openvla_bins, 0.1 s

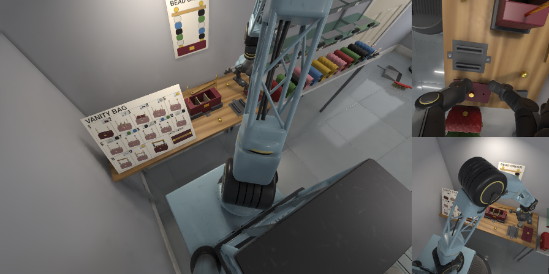R 208 -290 936, 1 48 88, -55 -73 41, 27, tips 0 -27 176, 30 124 157, 0 24 178, -30 125 157. Camera 799, 0 -51 -86

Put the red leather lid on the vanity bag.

143 126 137 128 113 106 47 128 128 128 128 128 128 128 128 128 128 128 128
